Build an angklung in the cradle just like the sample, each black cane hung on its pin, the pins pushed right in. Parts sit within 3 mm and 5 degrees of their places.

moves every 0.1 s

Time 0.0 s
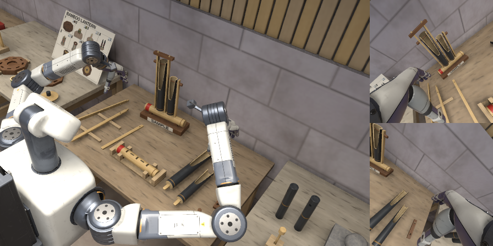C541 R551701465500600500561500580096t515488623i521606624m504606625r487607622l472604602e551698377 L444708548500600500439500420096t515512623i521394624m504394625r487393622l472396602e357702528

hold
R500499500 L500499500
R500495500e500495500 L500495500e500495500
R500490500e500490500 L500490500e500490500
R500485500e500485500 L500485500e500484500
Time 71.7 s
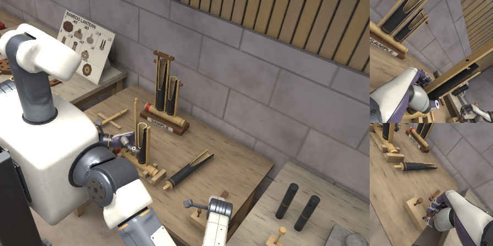C541 R550758421500600500521500598006t516536624i521557626m504557626r488570622l472571609e526695319 L479747495579500439439500421033t516481625i521433625m503433625r488416622l473414609e354725476

R500483500t496503500m499500498
R500477500i501500499
R500476500t497505500m500497498
R500474500t499506499i501498500m501495498e504489497
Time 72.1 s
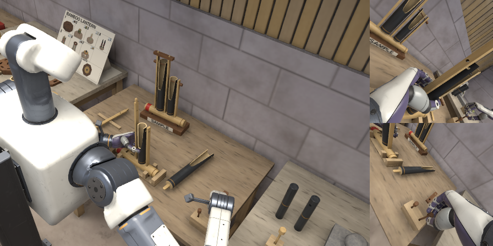C541 R550750420500600500521500598008t512536625i522558625m503559625r488570622l472571609e528691318 L479747495579500439439500421033t516481625i521433625m503433625r488416622l473414609e354725476

R500474500t500507498i500497500m502492497e504489497
R500478500
R500483500
R500490500t500503498i498501500m499497500
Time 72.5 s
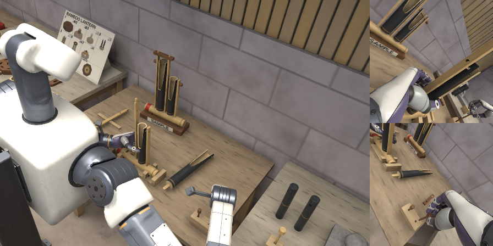C541 R550741421500600500521500598007t512535625i522556625m505558625r488570622l472571609e530687317 L479747495579500439439500421033t516481625i521433625m503433625r488416622l473414609e354725476

Rt500504497i497501501m499496501
Rt501505496i497502500m498495500
Rt501507496i498500500m500493499
Rt501509497i500498499m501493497
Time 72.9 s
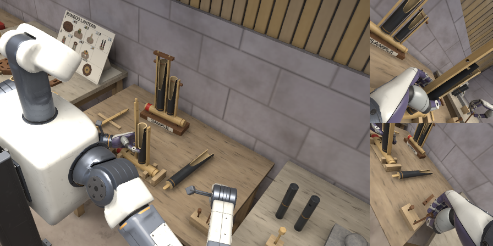C541 R550741420500600500521500598008t514536623i519559626m502557627r488570622l472571609e530686317 L479747495579500439439500421033t516481625i521433625m503433625r488416622l473414609e354724476

R498495502501501502500t501510498i502495499m502493495
R495486506503502507500
R492476511506503511500
R490469514507504515500i501498499m501500499
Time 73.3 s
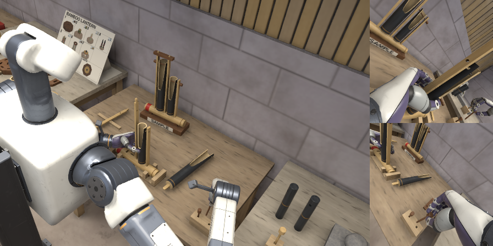C541 R548735424490599506524497597007t514536624i521558626m504557625r488570622l472571609e530686317 L479747495579500439439500421033t516481625i521433625m503433625r488416622l473414609e354724476

R488465516508505517500i500497498
R487463517508505518500
R487463517509505519500i499494497m501496498
R487463517509505519500i499493498m500492498
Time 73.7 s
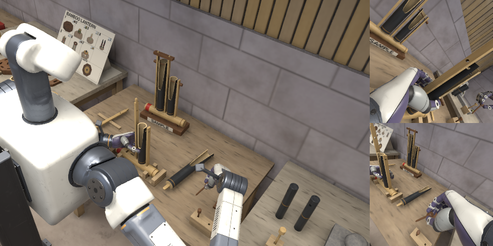C541 R542720431467593519532492594007t514537623i522558625m505560626r488570622l472571609e532686319 L479747495579500439439500421033t516481625i521433625m503433625r488416622l473414609e354724476

R487465517508505519500i498491498m500490497 L500499500
R487467517508505518500 L501497500
R486472517508505518500 L502496500
R486477517509505518500i501500500m500500499 L502496500
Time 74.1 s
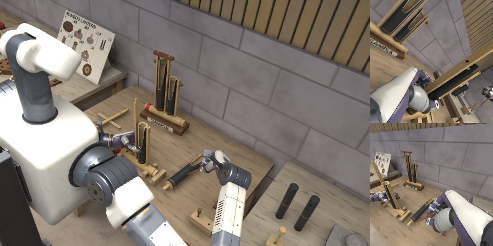C541 R537708438451581531540490591007t514535624i520556625m504557626r488570622l472571609e533689322 L479747495579500439439499421033t516481626i520434625m503433625r488416622l473414609e354724476

R486485516509505518500i502501500m500500499
R486492516509505518500i503501500m500499498
R486498517508505519500i502498499m501496497
R486503517508505519500i500496498m501493496
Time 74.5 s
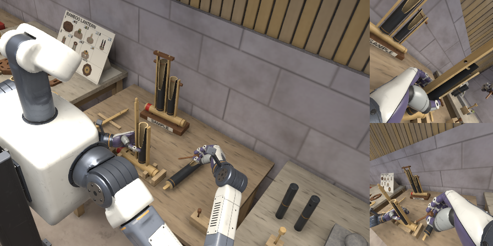C541 R531703446434560545549490586006t514539623i523559626m504560625r488570622l472571609e530697325 L480746495579500439439500421033t516481626i520434625m503433625r488416622l473414609e354724476

R486508517508505518500i498494498m501489496
R485512517509506518500
R485515517509506518500
R484519517509505518500i498499500m500498500
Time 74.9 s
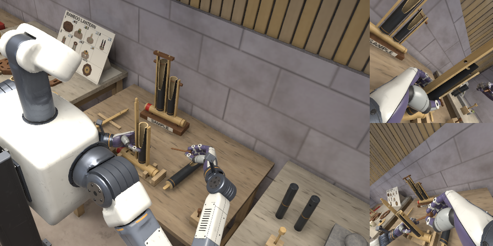C541 R525707453426536556558492581006t514537624i522557625m504558625r488570622l472571609e522710330 L480746495579500439439500421033t516481626i520434625m503433625r488416622l473414609e354724476

R484521517508505518500m500497500
R483521518508505518500i497499500
R481520519508505517500i498496500m500493498
R478519522508505517500i499494499m501491496
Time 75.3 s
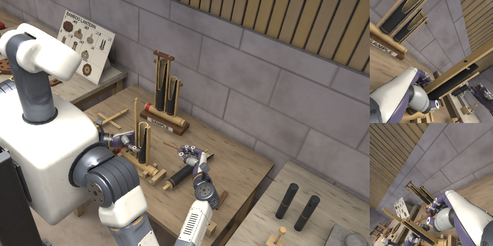C541 R518714461424511564564497577007t514538623i519559627m503559627r488570622l472571609e508723336 L480746495579500439439500421033t516481626i520434625m503433625r488416622l473414609e354724476

R475517524507505514500i501491497m501490494
R474512524505503510500
R476506521503502506500
R480502517
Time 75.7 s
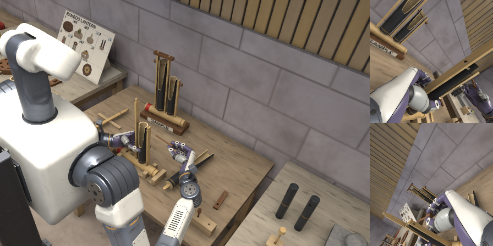C541 R509718471426497567567500574006t514535624i521556625m504556625r488570622l472571609e497731345 L480746495579500439439500421033t516481626i520434625m503433625r488416622l473414609e354724476

R486500512
hold
hold
hold
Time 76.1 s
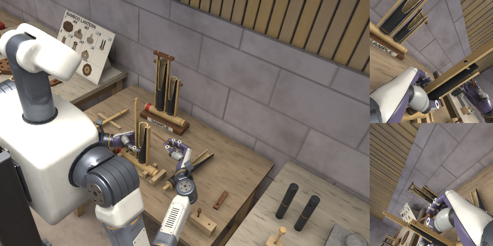C541 R506718473426497567567500574006t514535624i521556625m504556625r488570622l472571609e496732347 L480746495579500439439500421033t516481626i520434625m503433625r488416622l473414609e354724476

R497500501499499499500
R495500503498497499500
R494500504
R495500504499498499500
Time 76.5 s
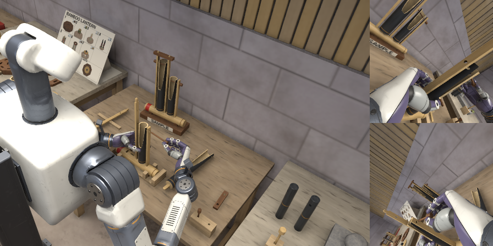C541 R505718474424499565565501576006t514535624i521556625m504556625r488570622l472571609e498731347 L480746495579500439439500421033t516481626i520434625m503433625r488416622l473414609e354724476

R494500503 L501499500500502500500
R495499503 L502499501500504500500
R495500503 L501499501500504500500
R496500503 L500500501
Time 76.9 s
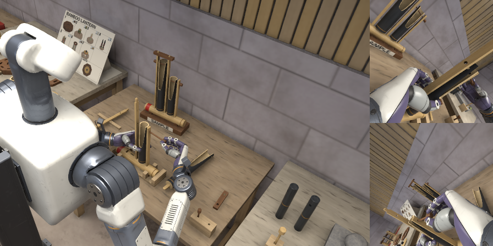C541 R503718475424499565565501576006t514535624i521556625m504556625r488570622l472571609e498731348 L480746495577500436436500423033t516481626i520434625m503433625r488416622l473414609e355723479

R495500503
R495500503
R494500504
R494500505
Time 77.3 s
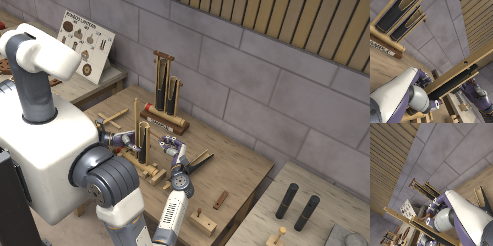C541 R501718477424499565565501576006t514535624i521556625m504556625r488570622l472571609e498732349 L480746495577500436436500423033t516481626i520434625m503433625r488416622l473414609e355723479

R493499505
R492500505
R492500505
R493500505
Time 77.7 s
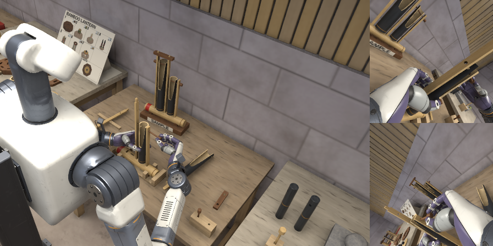C541 R498718479424499565565501576006t514535624i521556625m504556625r488570622l472571609e497732351 L480746495577500436436500423033t516481626i520434625m503433625r488416622l473414609e355723479

hold
R498500501
hold
hold
R498500502
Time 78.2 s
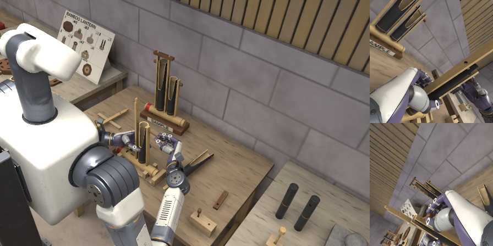C541 R497718480424499565565501576006t514535624i521556625m504556625r488570622l472571609e497733352 L480746495577500436436500423033t516481626i520434625m503433625r488416622l473414609e355723479

R496500504 L500501501
R494500505
R493500505
R493500505
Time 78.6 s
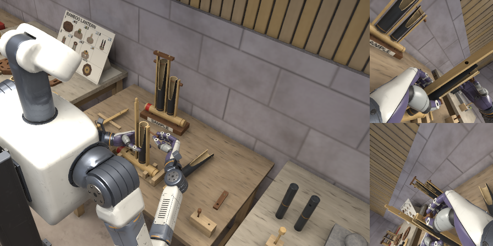C541 R495718481424499565565500576006t514535624i521556625m504556625r488570622l472571609e496733353 L480746495577500436436500423033t516481626i520434625m503433625r488416622l473414609e355723479

R493500505e501501504
R493500505
R492500505
R492500505
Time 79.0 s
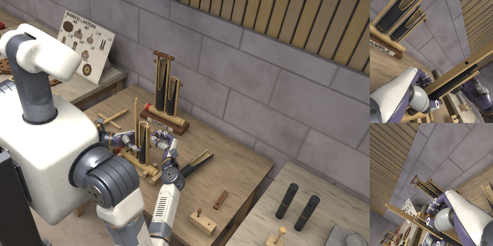C541 R492718484424499565565501576006t514535624i521556625m504556625r488570622l472571609e496734355 L480746495577500436436500423033t516481626i520434625m503433625r488416622l473414609e355723479

R492500505
R492500506
R493499505
R495500504
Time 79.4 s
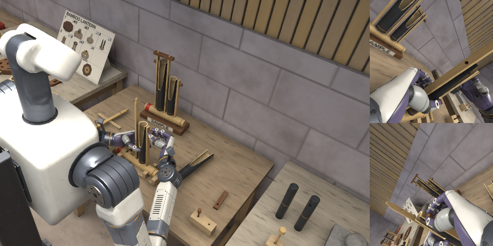C541 R489718486424499565565501576006t514535624i521556625m504556625r488570622l472571609e495735357 L480746495577500436436500423033t516481626i520434625m503434625r488416622l473414609e355723479

hold
hold
hold
R499500500 L499500500
L499500501
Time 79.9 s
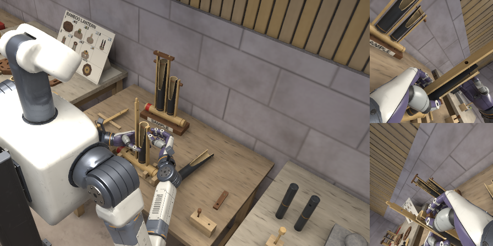C541 R489718486424499565565500576006t514535624i521556625m504556625r488570622l472571609e494735357 L480746495577500436436500423033t516481626i520434625m503434625r488416622l473414609e355723479

R500500500
R502500499
hold
hold
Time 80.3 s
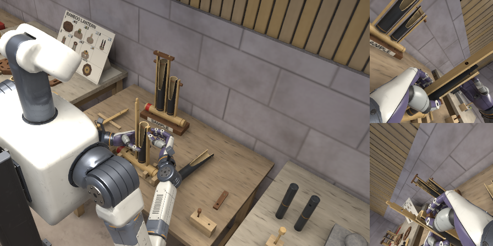C541 R489718486424499565565501576006t514535624i521556625m504556625r488570622l472571609e495735357 L480746495577500436436500423033t516481626i520434625m503434625r488416622l473414609e355723479

hold
L498500501
hold
R501500499 L498500501
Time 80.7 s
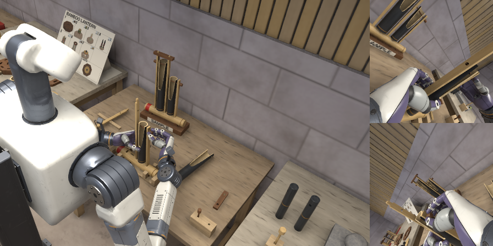C541 R489718486424499565565501576006t514535624i521556625m504556625r488570622l472571609e495735357 L479746496577500436436500423033t516481626i520434625m503434625r488416622l473414609e355723479

hold
hold
hold
hold
Lt500494499i500498500m501498500
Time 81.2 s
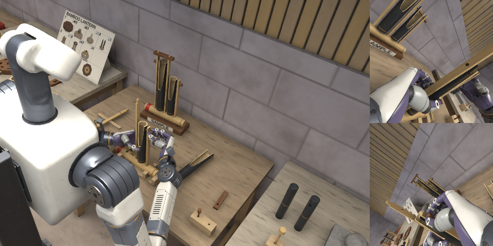C541 R489718486424499565565501576006t514535624i521556625m504556625r488570622l472571609e495735357 L479746496577500436436500423033t516481626i520434625m503434625r488416622l473414609e355723479

Lt500498500i500499500m500499500
Lt500501500r500499500l500499500
Lt500504500i500498500m499498500r500496500l500497500
Lt500506500i500496500m500496500r500494500l500494499
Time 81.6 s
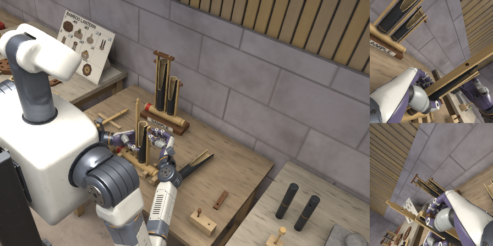C541 R489718486424499565565501576006t514535624i521556625m504556624r488570622l472571609e495735357 L479746496577500436436500423038t516483626i520431625m503431625r488414622l472412609e355723479

Lt500505499i500492500m500492500l500496500
Lt499500499m501493500r500501500l500501500
Lr500505500l500506501
Lt499497499r500508500l500508501
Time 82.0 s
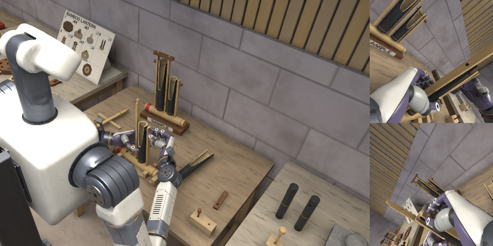C541 R489718486424499565565501576006t514535624i521556625m504556624r488570622l472571609e495735357 L479746496577500436436500423047t515485625i521424625m504423625r488414622l472414609e355723479

Lr500509500l500508500
L499500501r500508499l500506500
L494500505
L487499510r500502500
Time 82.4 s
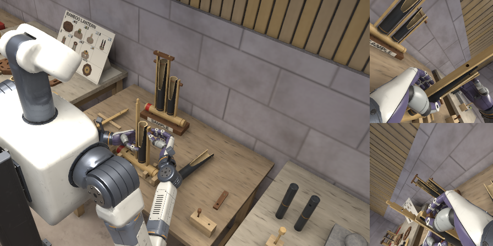C541 R490718486424499565565501576006t514535624i521556625m504556624r488570622l472571609e495735357 L478746496577500436436500423045t515484624i521424625m504423625r488423621l472421609e354723479

L482495512
L482489511500499500500
L485478506
L489468501500498500500
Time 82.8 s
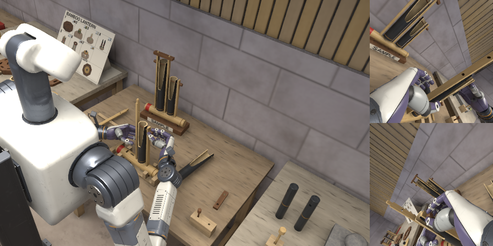C541 R489718486424499565565501576006t514535624i521556625m504556624r488570622l472571609e495735357 L471740501577500437437499423045t515483624i521424625m504423625r488423622l472421609e349719481

L491461497500498500500
L492461496500498500500
L495465496
L500472494500499500500
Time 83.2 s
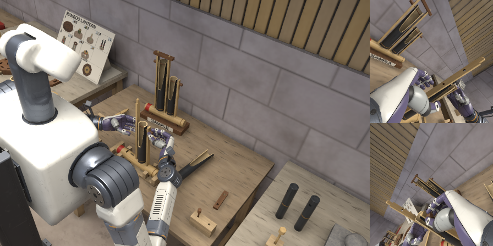C541 R489718486424499565565500576006t514535624i521556625m504556624r488570622l472571609e495735357 L469727500579500439439499421045t515483624i521424625m504423625r488423622l472421609e341711484

L506483493
L509493492
R499501501 L509498494
L507500495
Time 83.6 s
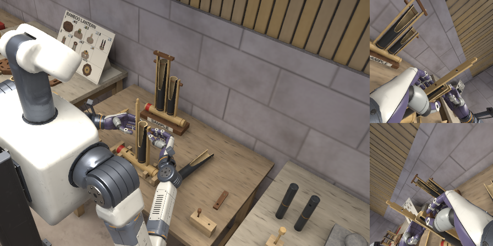C541 R489718486424499565565500576006t514535624i521556625m504556624r488570622l472571609e495735357 L472723496579500439439499421045t515483624i521424625m504423625r488423622l472421609e341711486

L506501496
R499501500 L505501497
L503500498
hold
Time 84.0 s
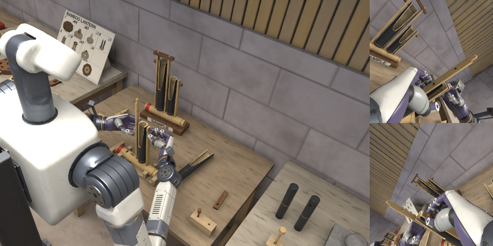C541 R489718486424499565565500576006t515535624i521556625m504556624r488570622l472571609e494735357 L473723495579500439439499421045t515483624i521424625m504423625r488423622l472421609e342712486

Li501500500
hold
hold
Rt500505498i500497499m500500501 L494500505e496500496
Rt499500500i500499500m500499500 L487500510e491497495
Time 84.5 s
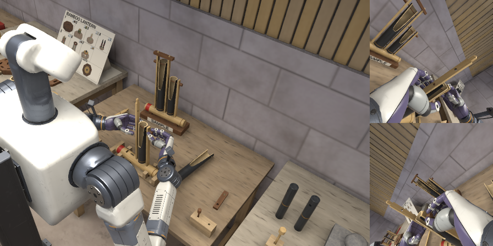C541 R489718486424499565565500576007t515535624i521556626m504557625r488570622l472571609e494735357 L472723496579500439439499421045t515483624i521424625m504423625r488423622l472421609e342712485

Rt500498500i500502500m500502500r500502500l500502500 L480500514e487493496
Rt500496500i500504500m500504499r500505500l500505500 L477500516e486490498
Rt500490500i500513500m500510500r500510500l500509500 L477500516
R502500500t500489500i499514499m500511500r500505500l500505500 L479500515
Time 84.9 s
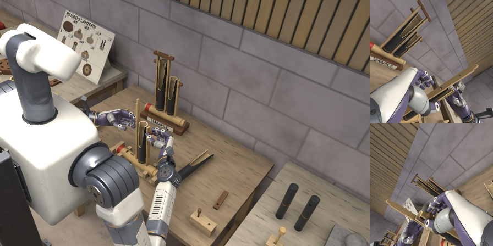C541 R489718486424499565565501576016t515530624i521561626m504561625r488575622l472576609e494735357 L465723502579500439439499421045t515483624i521424625m504423625r488423622l472421609e337708484

R507500495t500494500i500508499r500499500l500499500 L483500512
R513500490i500502500m500503500r500493500l500494500 L487500510
R518500485r500493500l500493500 L493500505
R520499484
